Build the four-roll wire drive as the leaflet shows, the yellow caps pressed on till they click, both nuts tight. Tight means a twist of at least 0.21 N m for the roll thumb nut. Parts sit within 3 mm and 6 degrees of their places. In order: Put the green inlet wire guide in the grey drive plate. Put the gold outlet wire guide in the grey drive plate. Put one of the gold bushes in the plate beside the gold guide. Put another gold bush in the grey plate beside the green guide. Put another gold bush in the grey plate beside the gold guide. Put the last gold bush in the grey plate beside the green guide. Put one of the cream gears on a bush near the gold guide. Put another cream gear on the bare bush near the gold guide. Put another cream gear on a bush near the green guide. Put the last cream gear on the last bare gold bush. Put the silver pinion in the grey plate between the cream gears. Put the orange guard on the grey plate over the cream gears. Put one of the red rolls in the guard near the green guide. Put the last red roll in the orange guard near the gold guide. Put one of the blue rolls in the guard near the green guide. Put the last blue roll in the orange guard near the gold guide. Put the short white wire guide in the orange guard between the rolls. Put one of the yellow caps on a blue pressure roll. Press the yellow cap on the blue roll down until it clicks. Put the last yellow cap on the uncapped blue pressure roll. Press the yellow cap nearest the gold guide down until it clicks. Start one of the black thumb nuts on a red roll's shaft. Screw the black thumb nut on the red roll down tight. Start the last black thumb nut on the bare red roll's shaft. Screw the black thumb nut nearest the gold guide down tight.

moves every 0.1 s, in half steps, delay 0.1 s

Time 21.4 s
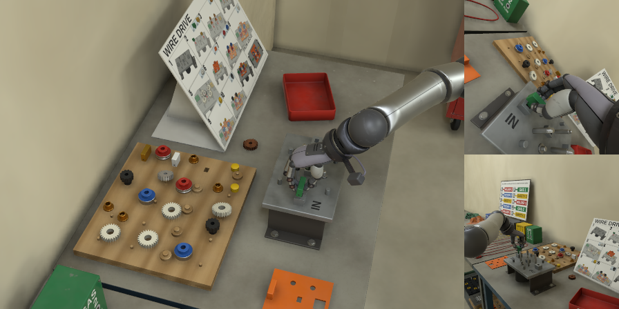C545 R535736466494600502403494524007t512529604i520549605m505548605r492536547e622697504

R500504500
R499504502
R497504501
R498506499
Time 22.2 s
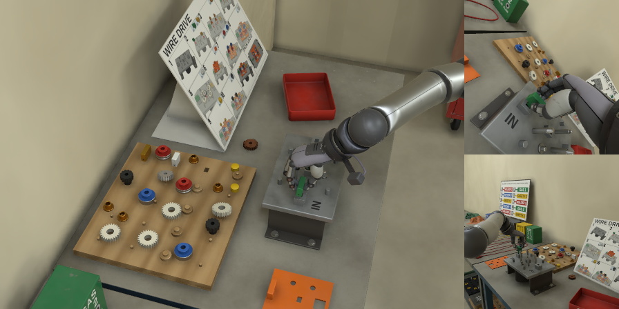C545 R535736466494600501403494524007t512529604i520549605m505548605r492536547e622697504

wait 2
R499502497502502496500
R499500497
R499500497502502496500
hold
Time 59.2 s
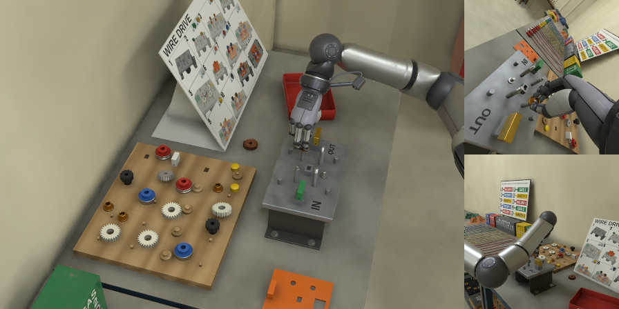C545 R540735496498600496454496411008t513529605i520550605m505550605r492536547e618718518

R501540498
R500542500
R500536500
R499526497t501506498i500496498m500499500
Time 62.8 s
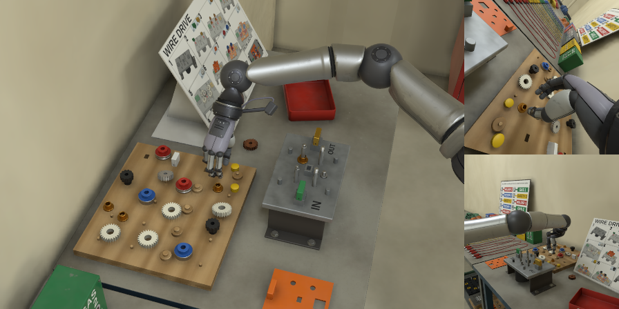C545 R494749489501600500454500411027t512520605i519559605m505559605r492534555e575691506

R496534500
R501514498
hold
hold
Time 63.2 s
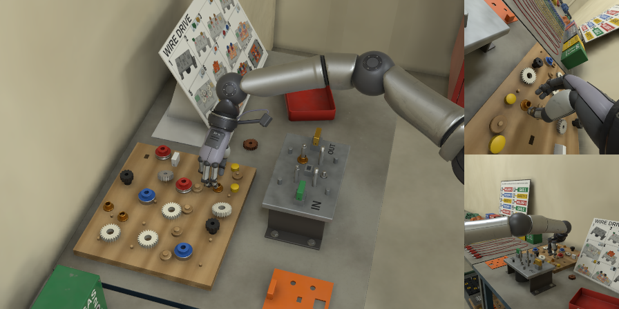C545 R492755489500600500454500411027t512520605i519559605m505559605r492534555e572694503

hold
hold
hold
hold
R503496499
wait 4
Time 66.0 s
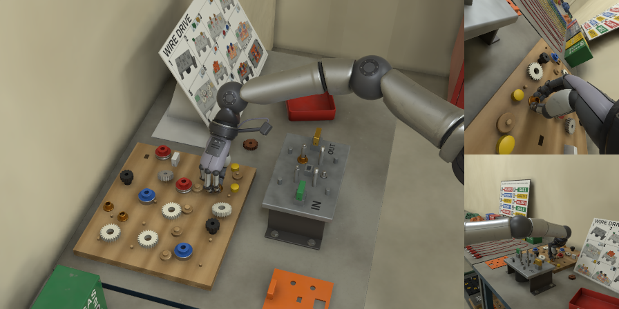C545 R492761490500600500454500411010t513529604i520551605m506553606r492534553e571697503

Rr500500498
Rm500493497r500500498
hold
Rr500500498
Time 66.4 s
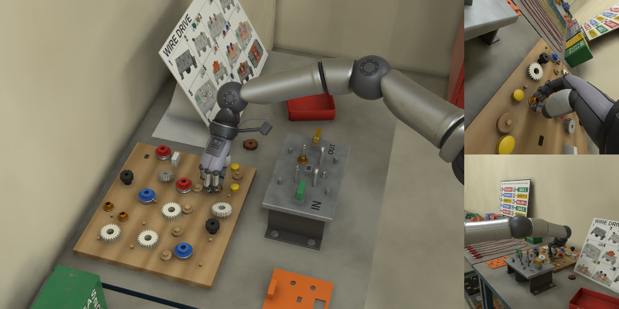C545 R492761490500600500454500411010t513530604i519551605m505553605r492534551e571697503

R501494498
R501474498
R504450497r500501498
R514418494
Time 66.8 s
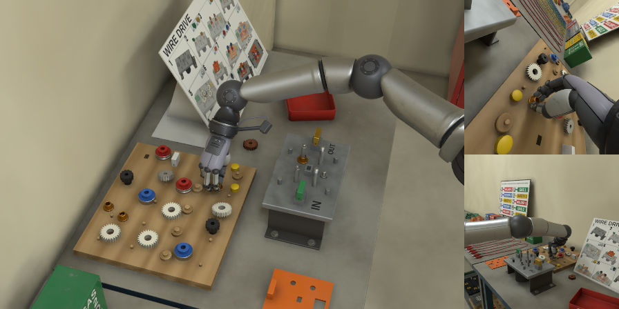C545 R492760490500600500454500411010t513530604i520551605m505553606r492534549e571696503

R530398491e545466526
R555394487e567472541
R578402481t500510497r500501499
R597416475
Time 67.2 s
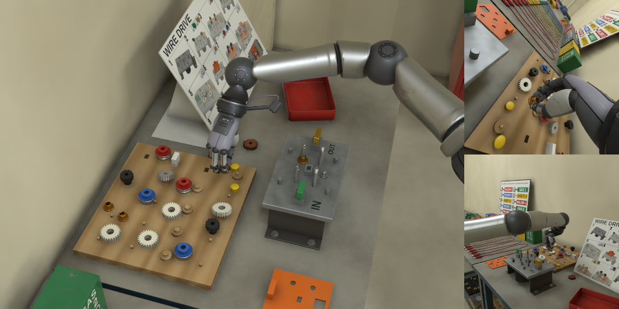C545 R498742488500600500454500411010t513530604i520551605m505553606r492535547e578690508

R608430472
R616444470
R618458471
R611472471
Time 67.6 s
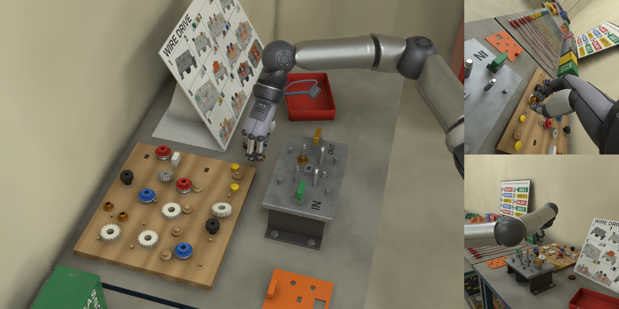C545 R517730484499600500454500411010t513530604i520551605m505553606r492536546e596694516

R597486475
R569502482499498497500
R541514488
R517516493
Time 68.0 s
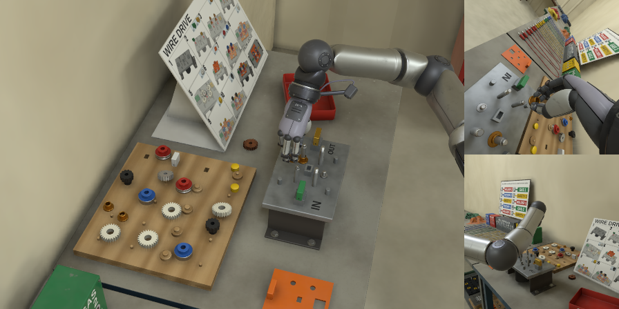C545 R532728480499600500454500411010t512530604i520551605m505553606r492536546e608708519

hold
hold
hold
hold
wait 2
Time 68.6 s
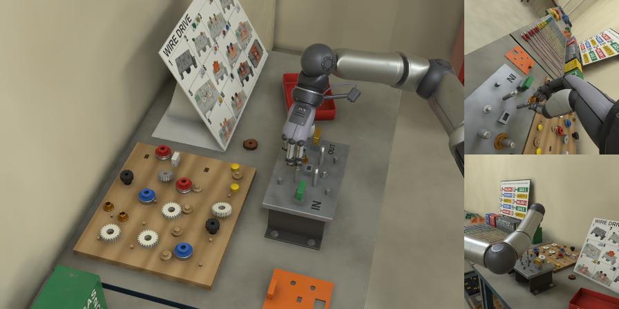C545 R534730480500600500454500411010t512530604i520551605m505553606r492536546e610710519

R498500499
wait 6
R501502498499500502500
R503504499497500505500
R504506500496500507500
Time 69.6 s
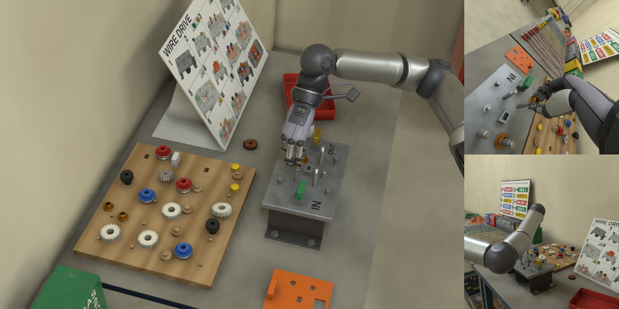C545 R534730480500600500454500411010t512530604i520551605m505553606r492536546e610710519

R504508500496500507500
R502514501
R500520500
R501518498t502510497i499495499
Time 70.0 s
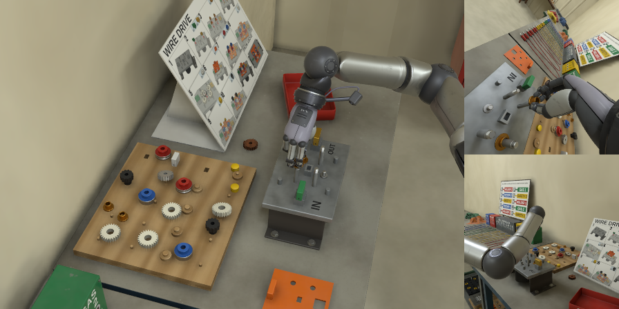C545 R535732480496600497454496411010t512530604i520551605m505553606r492536546e612714519

R499512497
R499508497
R501506498
R501504498
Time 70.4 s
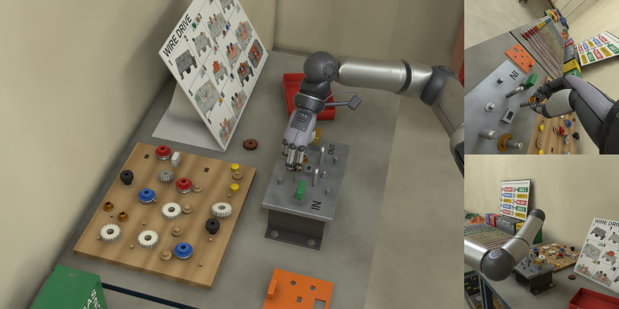C545 R534735480496600498454496411010t513530604i519551605m505553605r492536546e613715519

hold
hold
hold
R501512498
R501526498
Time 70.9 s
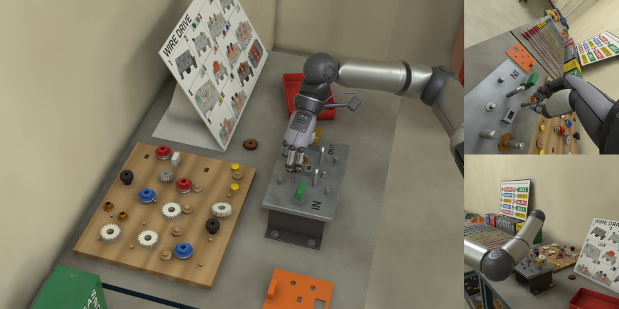C545 R535735480496600498454496411010t513530604i519551605m505553605r492536546e613715519

R501540498
R501542498
R501536498
R499526497t500508497m500498499
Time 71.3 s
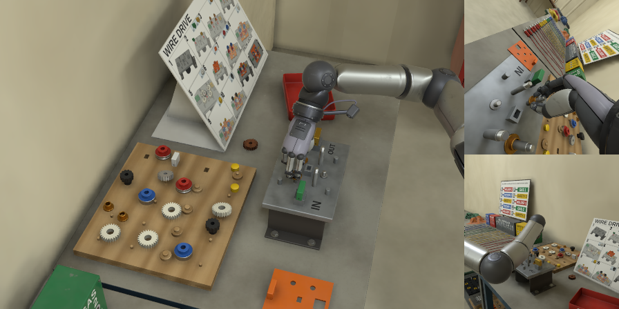C545 R535740480496600497454496411009t513530604i519551605m505551605r492536546e614716519

R499514497t500503499i500498499m500499500
Rt500499500i500501500m500501500
Rt500498500i500503500m500503500
Rt500497500i500504500m500504500
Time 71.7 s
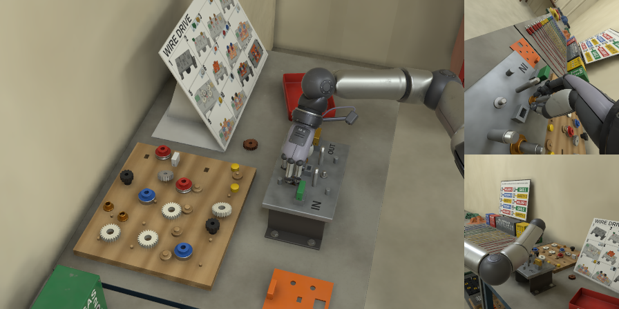C545 R534744480496600497454496411009t513529604i520551605m505550605r492536546e615717519

hold
hold
Rt501498500m500502500
Rm500502501
hold
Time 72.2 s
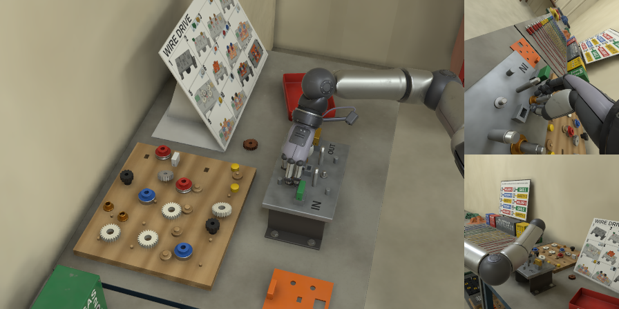C545 R535745480496600498454496411016t513526604i520555605m505554604r492536546e615717518

Rm500499500
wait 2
R501476498
R501452498
R499424497t499499500r500499503
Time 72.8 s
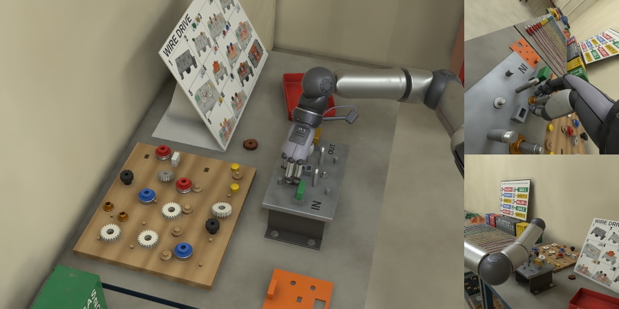C545 R535743480496600498454496411017t514525604i520555605m505554605r492536546e615717519

R496414498500502500500t499495500i500504500m500505500r500499504
R483422498500510500500t499494500r500499504
R466444495500522500500m500504501r500499505
R438474496499540497500m500502501r500499505
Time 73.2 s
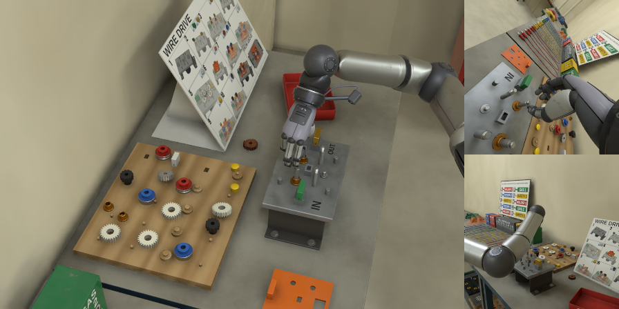C545 R533729480496600498451496413025t513521604i520558605m505558605r492535550e611712519

R416496496499556497500
R395514496499570497500
R385524495499576497500r500500501
R379528496498580499500
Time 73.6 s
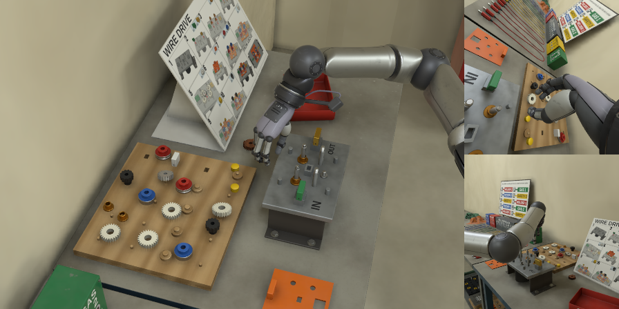C545 R518728480497600498424497435027t512520604i520559605m505559605r492534555e605703519

R379534496498580499500
R379538496500580500500
R380542494500580500500
R378546495501580498500e387446423
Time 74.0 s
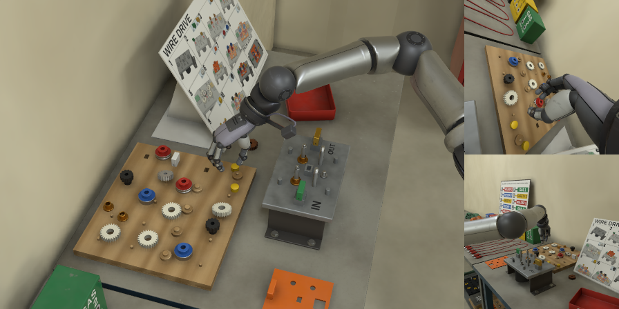C545 R499734480499600498404499472027t512519604i520559605m505559605r492534555e591689514

R379550496503580499500e379466408
R382550495502578501500
R389548495502574501500
R407538495502564501500
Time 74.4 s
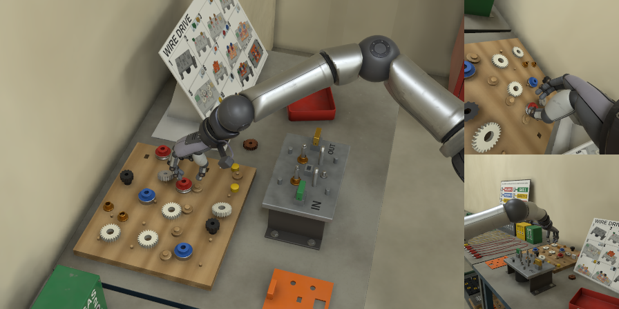C545 R478742479500600499402501520027t512519604i520559605m505559605r492534555e570682499

R429530496502550501500
R461518497502530501500
R485508499
hold
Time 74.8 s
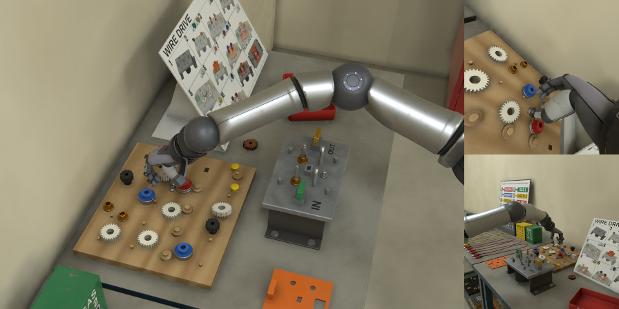C545 R463748479501600499414501551027t512519604i520559605m505559605r492534555e556686482

hold
hold
R501498498
hold
B504498502
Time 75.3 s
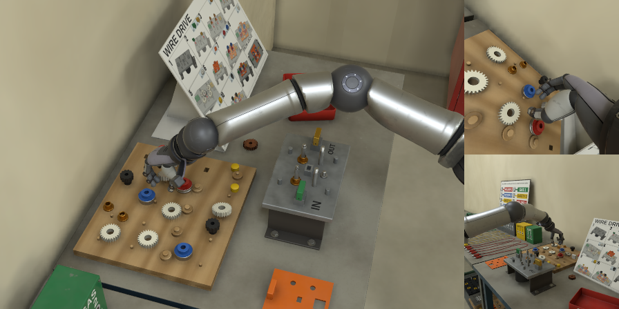C545 R463748479500600500414500552027t512519604i520559605m505559605r492534555e556686481

B515493507
B530486514
B540482519
B541481520
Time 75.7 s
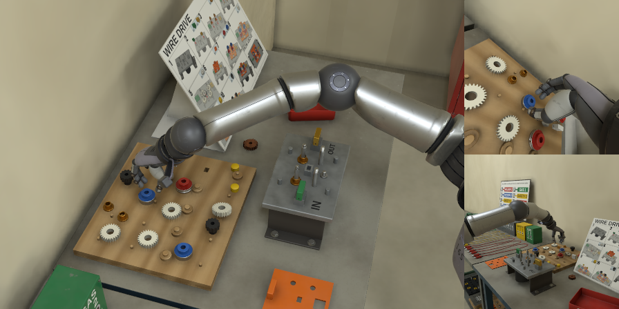C545 R454747477500600500413500549027t512519604i520559605m505559605r492534555e548686482

B534484516
B519491510
R511490497501500503500
R511490497
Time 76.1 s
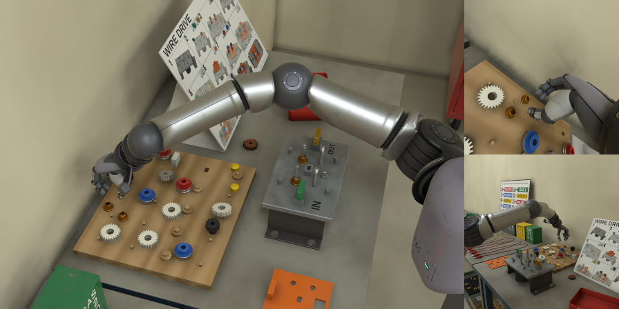C545 R437749474501600500411501546027t512519604i520559605m505559605r492534555e530686483

hold
hold
hold
hold
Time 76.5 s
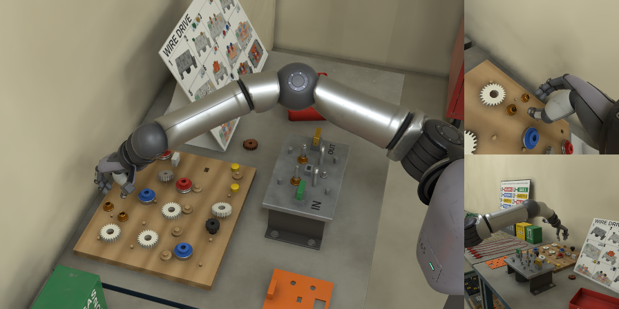C545 R438749474500600500411500546027t512519604i520559605m505559605r492534555e530686483

hold
R497494501500494500500
R491492504500486500500
R483492507500476500500
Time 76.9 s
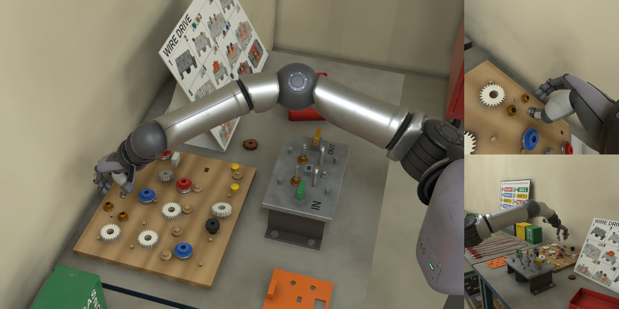C545 R438748474500600500411500545027t512519604i520559605m505559605r492534555e530686483

R478492506500468500500
R478504506500468500500
R481516506502472501500
R489532503502482501500
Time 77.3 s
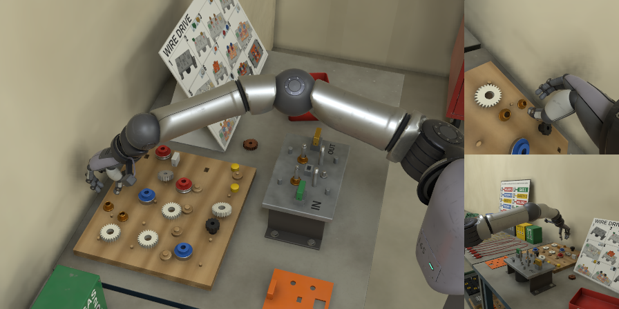C545 R434748475500600500404500527027t512519604i520559605m505559605r492534555e530689483

R495538502
R500530500
hold
hold
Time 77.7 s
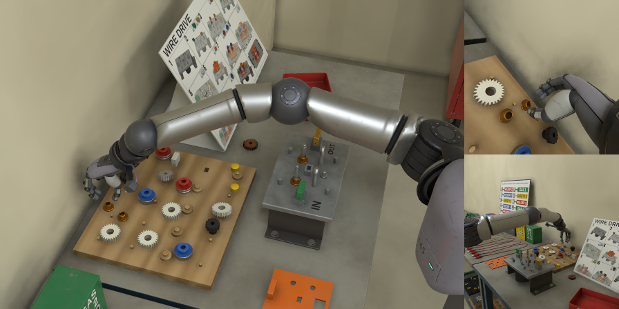C545 R432754476500600500402500522027t512519604i520559605m505559605r492534555e528694482

hold
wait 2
R504496497
hold
hold
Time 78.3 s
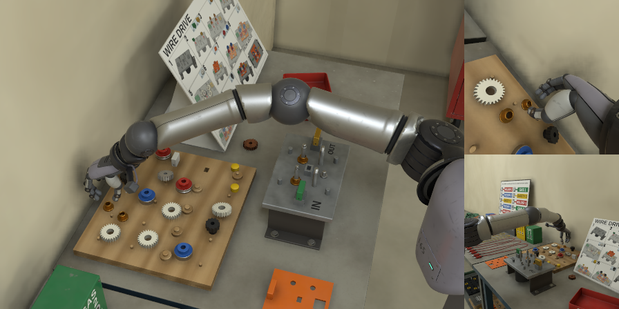C545 R433754476500600501402500522027t512519604i520559605m505559605r492534555e528694482

hold
hold
R503496499
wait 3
R500514500t500503501i500497500m500497500
R500528500499498502500t500503500i500498500m500498499
R500536500t500502500i500497500m500497500
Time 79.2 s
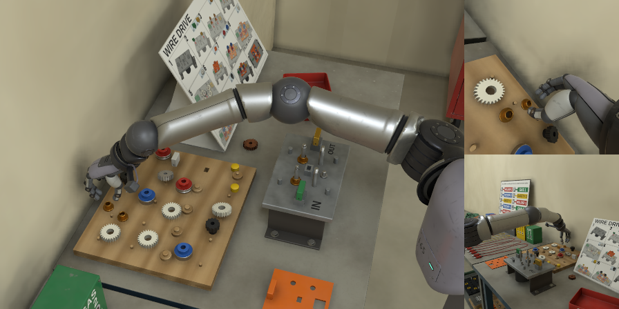C545 R433755476500600500402500522026t512520604i520559605m505559605r492534555e528694482

R500530500t500503500m500498500
R502518501500500500500t501507498i500497499m500496499r500500498
Rt500502500i500499500m500499500r499500500
Rt500499500i500501500m500501500r500500501
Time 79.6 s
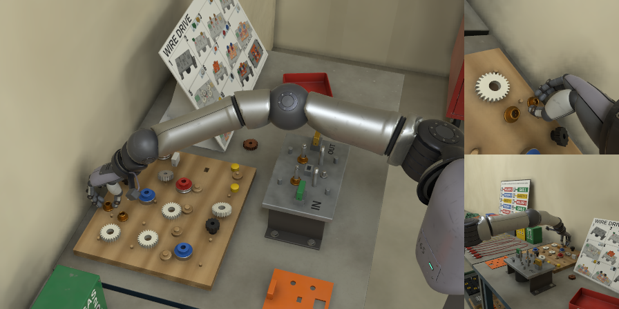C545 R432761476500600500402500521019t513524604i520556605m505555605r492534555e528697481

Rt499500501i500498501m500497501r500500501
Rt500502500i500496500m500496500
Rt500504500i500495500m500495500
Rt500504500i500495500m500496500
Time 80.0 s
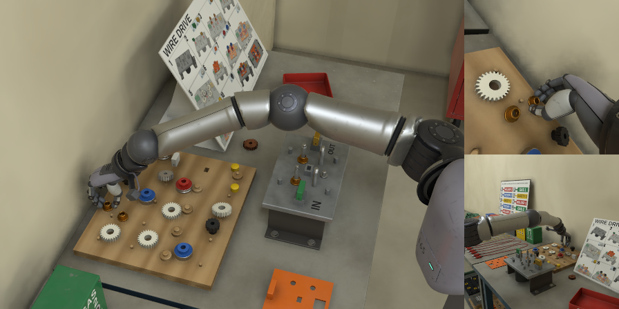C545 R432761476500600500402500521016t513525604i520554606m505553605r492534555e528698481

hold
Rt500502499i500499499m500498499
Rt501506498i500498499m500497498r500500498
Rt501510496i499496498m500495497
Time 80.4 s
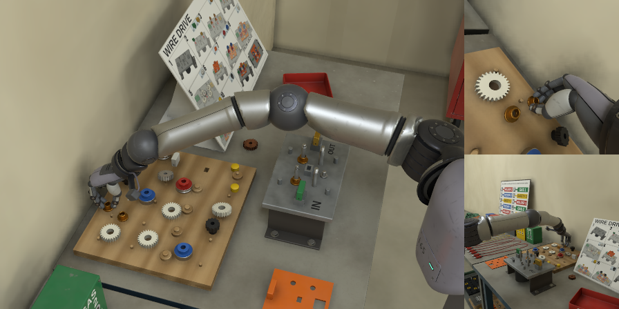C545 R432761476500600500402500521011t513527605i520550606m505551606r492534555e528698481

Rt501510497r500500497
Ri499495498m500494497
Rr500500498
Rr500500498
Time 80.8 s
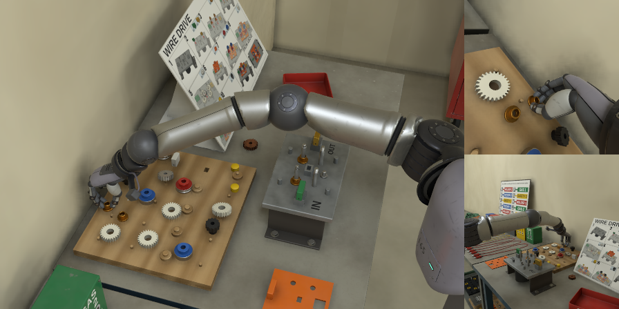C545 R432761476500600500402500521010t513528604i520550605m505551605r492534552e528698481

Rr500500498
hold
R502494496i499496499r500500498
R502474496
